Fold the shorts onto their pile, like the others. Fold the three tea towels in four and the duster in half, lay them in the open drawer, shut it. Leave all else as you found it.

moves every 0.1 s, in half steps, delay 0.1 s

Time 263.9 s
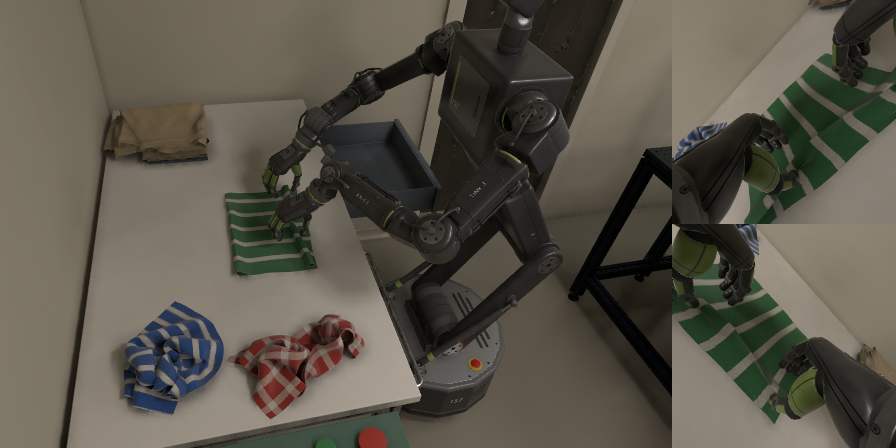C541 R477730548498600500412498452042t515519624i521576625m504576625r487576622l472578609e537684626 L485730505499600500600501505042t515482624i521425625m504425625r488424622l472422609e565680451

R502510500 L502510498e498500500
R502502500e496494501
Re496494501
hold
hold
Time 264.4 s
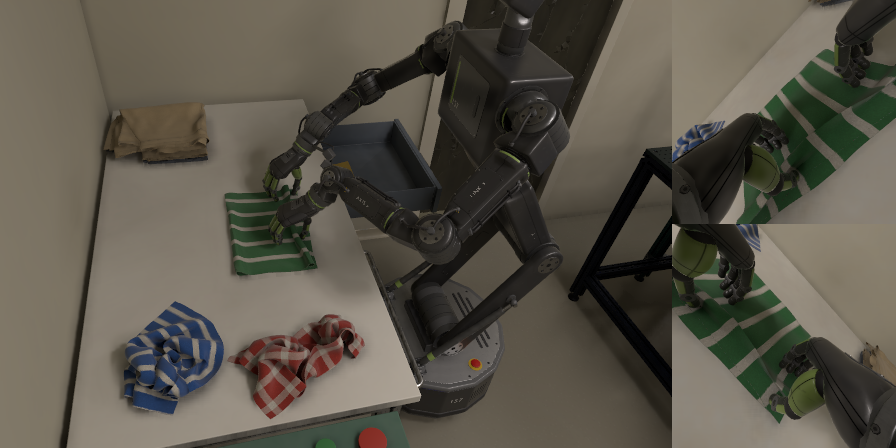C541 R477732548498600500412498452042t515519624i521576625m504576625r487576622l472578609e538685626 L485732505498600499600502505042t515482624i521425625m504425625r488424622l472422609e565680451

hold
L502500500
R502500498 L502502500
L502502500
R502502500 L502502498
L502504498
hold
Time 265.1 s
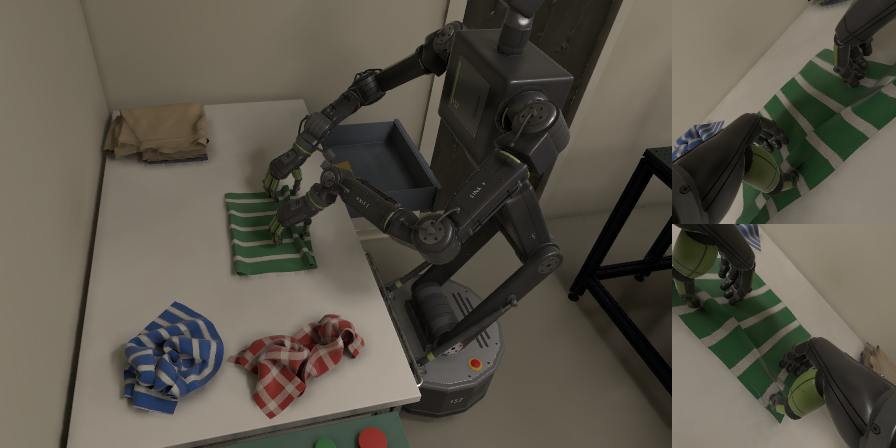C541 R477733548498600500412498452042t515519624i521576625m504576625r487576622l472578609e538685626 L485733505498600499600502505042t515482624i521425625m504425625r488424622l472422609e565681451

hold
Rt500497500i500502500m500502500r500502500l500502500 Lt501503500i500498500m500498500r500498500l500498500
R504500501t500496500 L504502499t501503501
R506500503t500493500i500504500m500504500r500504500l500504500 L508502499t501506501i500496500m500496500r500496500l500496500
R508500503 L510502499t501506501
R508502503t500491501i500504500m500504500r500504500l500504500 L510504499t501509500i500495500m500495500r500495500l500496500
R506502503 L508504499t500508500i500497500
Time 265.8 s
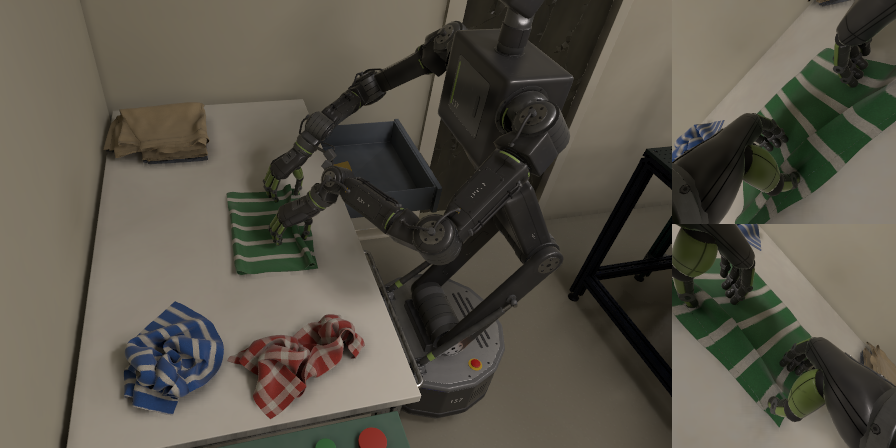C541 R478733548498600500412498452050t515514624i521579625m504580625r487580622l472582610e538685626 L486733505498600499600502505049t515485625i521421625m504421625r488420622l472418610e565681451

R506500503t500491500i500504500m500504500r500504500l500504500 L508504499t500510500i500496500m500495500r500495500l500496500
R508502503t500492500 L508504497t500509500i500497500
R508502503t499491499i500505500m500505500r500505500l500504500 L510504498t499510499i500495500m500496500r500496500l501498500
R507502505 L510504498i500497500l501498500
R507500505t498492499i500505500m500505500r500504500l501502500 L508502497t498508499i500496500m500496500r500496500
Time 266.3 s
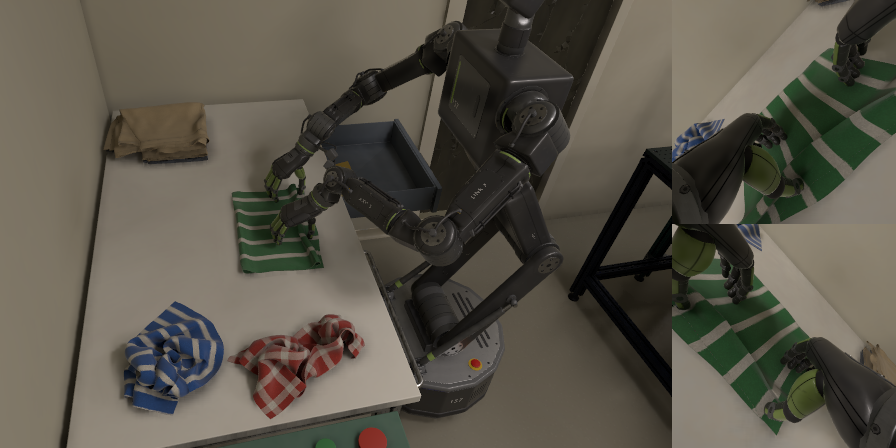C541 R479733548498600500412498452065t517505624i521585625m504585625r487586622l472588609e539685627 L487733505498600500600502505065t517495624i521415625m504415625r488414622l472413609e566681450

R505500505t497494499i500503500m500503500l501502499 L508502497l500497499
R506500503t497493499i500504500m500504500r500504500l500504499 L508502499t497507499i500495500m500495500r500496500l500496498
R508500503 L508502497t497505500
R508500503t497494500i500504500m500504500r500505500l499507498 L508502497t497506500i500495500m500495500r500495500l499494498
R506500503t497497500m500503500 L508502497t497503500m500497500l499494498
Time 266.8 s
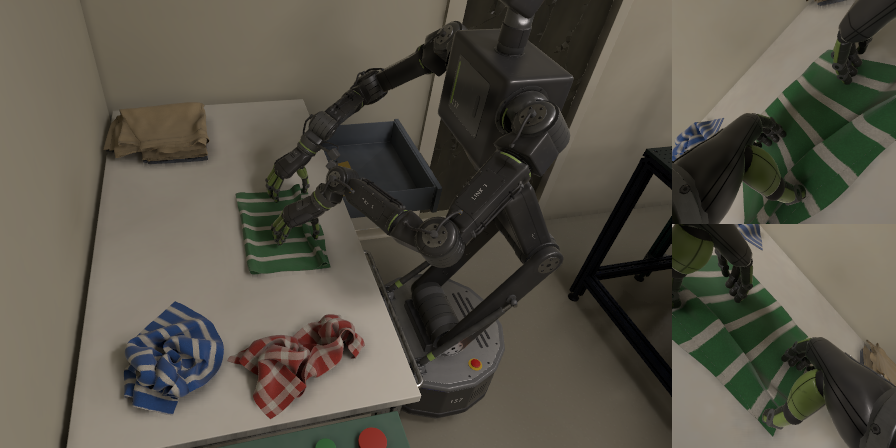C541 R480733549498600500412498452078t515497623i521590626m504591625r487591622l473591609e540685628 L489733506498600500600502505078t516503624i521409625m504409625r488409622l474411609e567682450

R506500503
Rt498501500 L505504497t497500500
Rt499501500 Lt497499500
Rt499501500
Rt499502500 Lt499498500i500502500m500501500r500505500l500504501
Lt500493501i500504500m500502500r500507500l500506502
Rt499503501 Lt500488501i500506500m500504500
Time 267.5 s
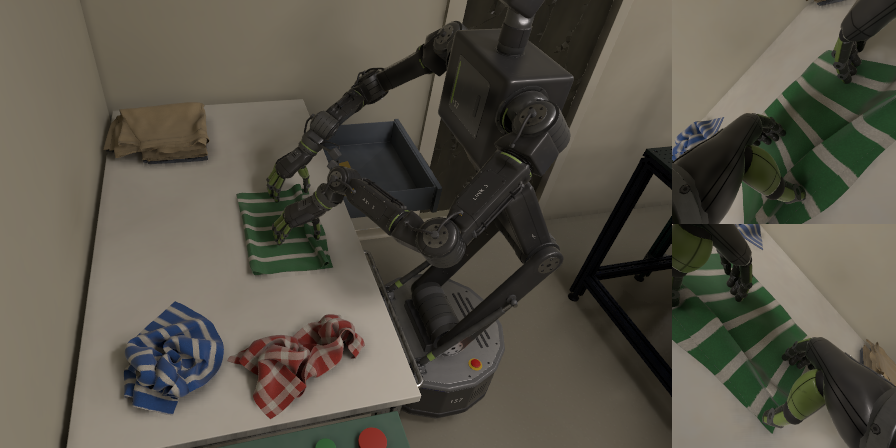C541 R481733550498600500412498452081t515497624i521593626m504593625r487594622l472595607e540685629 L490733506499600500600501506081t515503624i521407625m504407625r488407622l473406607e567682450

R500502500500498500500 Lt500490501r500504500l500503501
R500502500500498498500t499503501 L501504496500500498500t500493500r500503500l500502500
R500502500503500496500t499504500 L501506496501500496500t500495500m500502500r500503500l500503500
R500504498503500494500t500504500i500498500m500499500r501494500l500495502 L500504498499500494500t499502500i500494500m500496500r500493500l500495499
R500498500500500500500t500509501i500495500m500497500 L500498500500500500500t499504500i500493500m500495500
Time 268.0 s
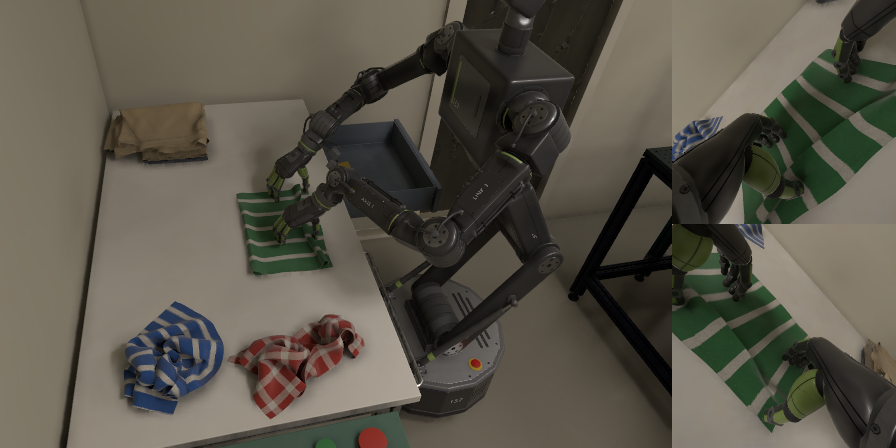C541 R481733550500600501412500452079t515499625i521593626m504593625r487594622l472595607e539685628 L490733506501600500600499505069t515496624i521413625m504411625r488415622l473413609e567681450

Rt501514500i500492500m500495500r500493500l500494502 Li500492500m500494501
Rt501514500i500492500m500494500l501496501 Lt500502500i500495500l500497499
Rt501512500i500494500m500494500r500496500l500496500 Li500499500
R502500498t501511499i500492500m500492500r500494500l500494500 Li500502500m500498500
Ri500493500m500492500r500492500l500492500 L502500498
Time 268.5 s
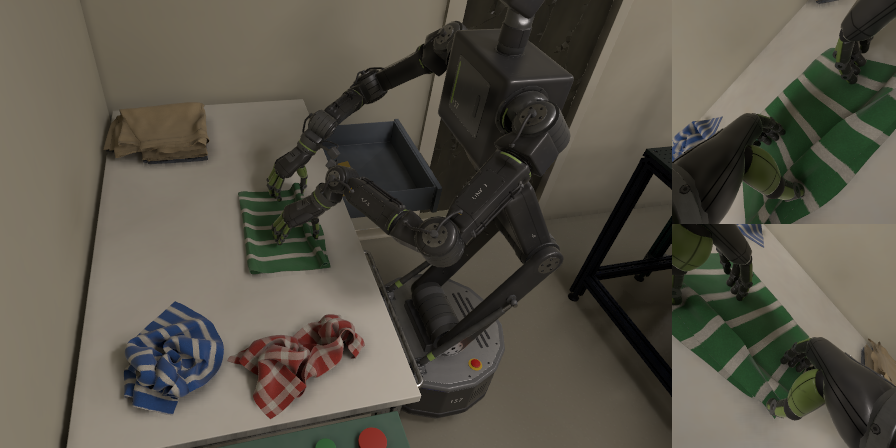C541 R481733550500600501412501452057t515513625i521584625m504587625r487586622l473587609e539685629 L489733506500600500600500505080t515500625i521404625m504406626r488407622l473406607e567681450

Rt500504499m500493500r500492500l500492500 Lm500499500
Rt500503499i500495499m500493500r500491500l500492500
Rt500501500r500493500l500493500
Rt499500500i500497500m500496500r500494500
Rt500499500m500497500r500496500l500497500
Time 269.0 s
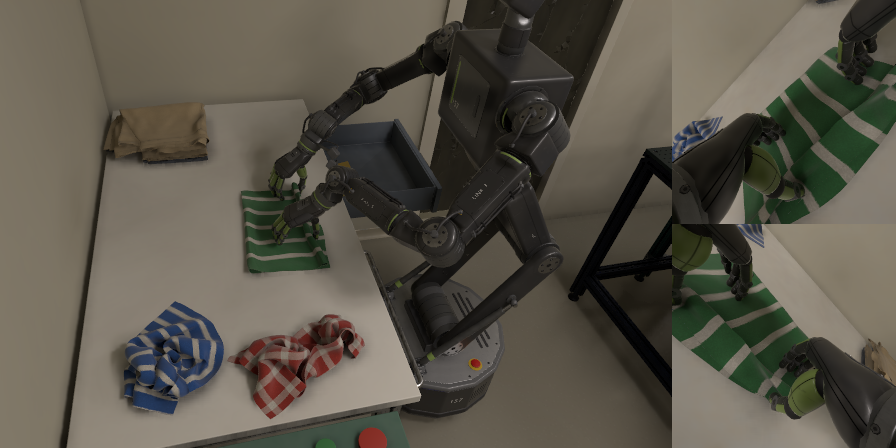C541 R481733550500600501412500452041t515520624i521575625m504577625r487574622l472575609e539685628 L490733506500600500600500505079t515500625i521407625m504406625r488407622l472405607e567681450

Rm500497500l500498500 Lt500499499m499500500
Rt500498500m500498500r500499500l500499500 L502500498t500503499i500497500m500497500r500496500l500498499
R504500501t500494501i500505500m500503500r500506500l500506501 L504502499
R506500503t500490501i500510500m500508500r500514500l500513500 L506504499t500505500i500496500m500495500r500496500l500497499
R508502503t500486500i500514500m500513500r500518500l500517499 Lm499495500
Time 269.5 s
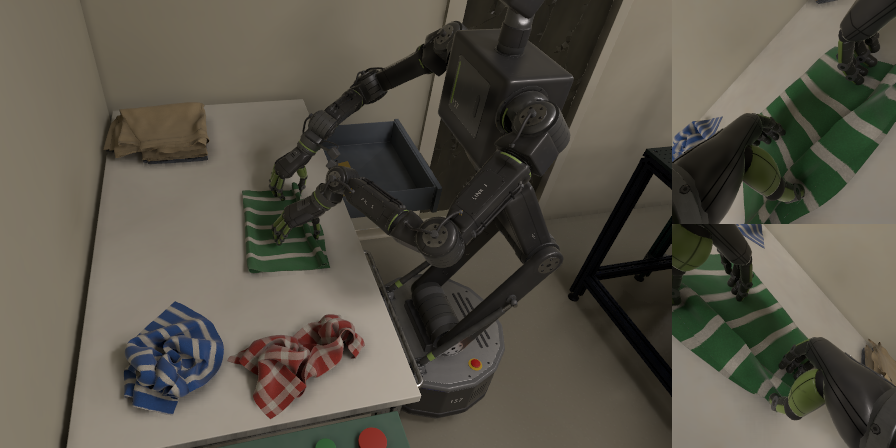C541 R481733550500600500413500452041t515519624i521574625m504576625r487571622l472573610e539685628 L490733506500600500600500505082t515501624i521404625m504405625r488404622l473405607e567681450

R508502503t500490500i500509500m500509500r500512500l500510499 L506504501t500504500i500498500m499494500r500497500l500496498
R508504503t500487500i500509500m500512500r500510500l500509498 L506506501t500503500m499494500
R506504503t500489500i500506500m500510500r500506500l501503499 L506506499t500504500i500498500m499493500r500497500l500497499
R506504503t500488499i500507500m499511500r500506500l501505499 Lt501504500m500493500
R508504503t500489499i500507500m499511500r500506500l500506498 L506506499t500505499i500497500m500493500r500497499l500498499
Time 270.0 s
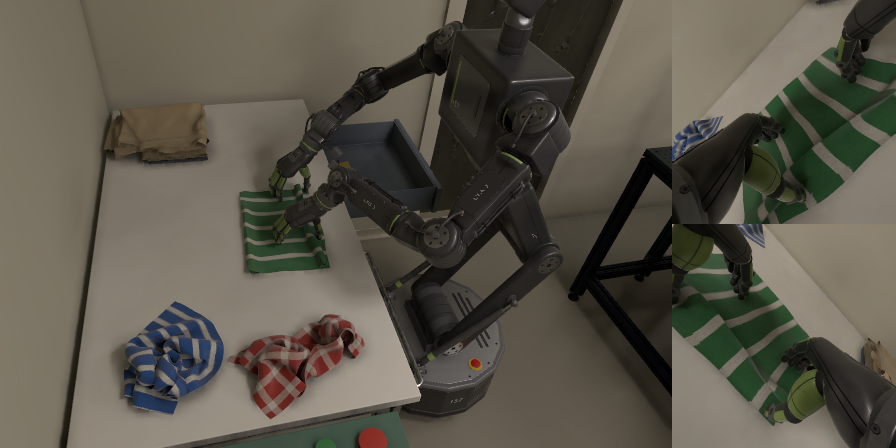C541 R482733551500600500412500452074t516502625i521590625m504592625r487591622l472592608e540685630 L491733506500600500600500505090t515505624i521401625m504400625r487400622l472400605e567682449

R508504503t499491499i500505500 Lt500505498m500494500
R508504503t499491499i500505500m500510500r500506500l499505498 L508506499t500506498i500498500m500493500r500497500l499497498
R506504503i500504500 Lt500505498
R506502503i500506500m500508500r500505499l500505498 L506506501t500504498i500498499m500495500r500498500l500498499
R506504503t500503501i500505499 L506506501t500502499i500499500
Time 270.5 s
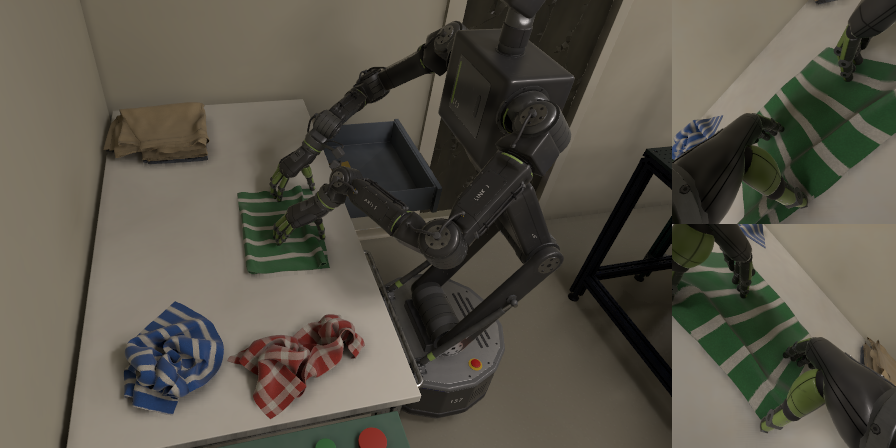C541 R484733551499600500412500452096t515488623i521599625m504604625r487599622l472598606e541685631 L492733506500600500600500505096t515512623i521397625m504393625r487396622l472400604e568682449

R508504503t500501500i500506498m500506500r500505500l500504498 Li500497499m500496500r500497500l499496498
R508504503t500501500 L506506499t500500501m500498501r500498500
Ri500502500m501501501 Lt500499501i500499500m500499501
R504502501i500499501m501499501 Lm500501501
Ri500497501m501497501 Lm500503501
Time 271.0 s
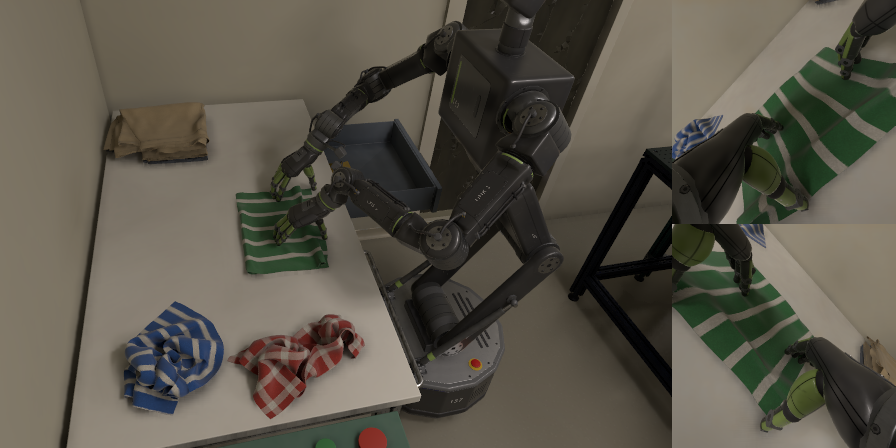C541 R485734552499600500412499452096t515489623i521607623m504611624r487605622l472603603e542685632 L492733506499600500600501505096t515513622i521393624m504389625r487393622l472396602e568682449

Rm500495501
Rm500494501 Lt500499501m499504501
Rm500493501 Lm499505501
Ri500503499m500493501 Lt499498500m499505501
Lm499506501
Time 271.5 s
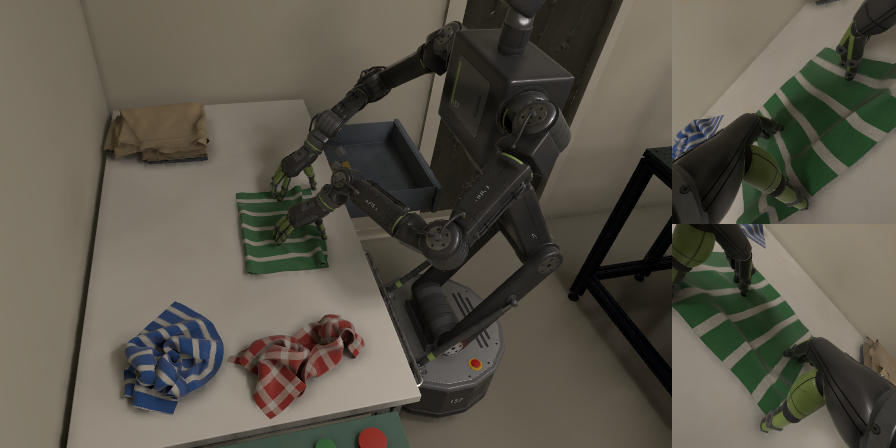C541 R485733552499600500412499452096t515489623i521601626m504608625r487605622l472603603e542685632 L492733506499600500600501505096t515513623i521395624m504390625r487393622l472396602e568682449

Rm500494501 Lm500506501
Ri500504499 Lt500498501m500507501
Rm500494502 Lt500498501
Ri500504499m500494502 Lt501497501i500499500m500507501
Ri501500500m500494502 L506506501
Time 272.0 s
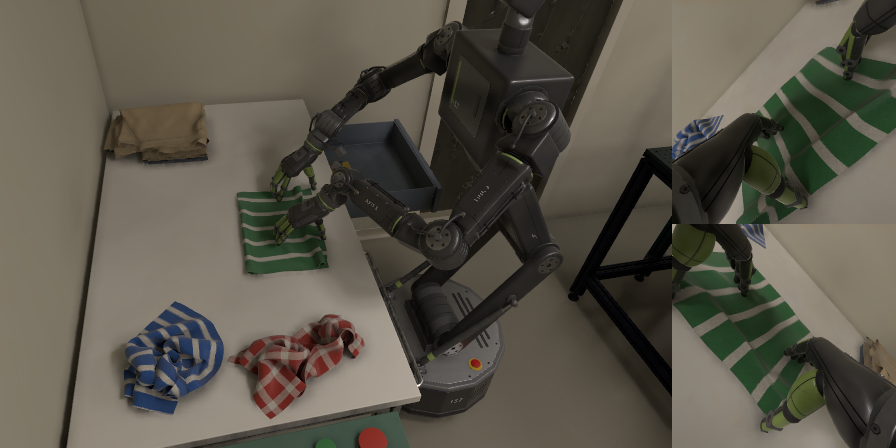C541 R485733552499600500412499452096t515489623i521605625m504606625r487605622l472603603e542685632 L492733506499600500600501505096t515511623i521395624m504392625r487393622l472396602e568682449

Ri500498500m500493501
Lt500498500
Lm500506502
Lt501498500
Ri500504499
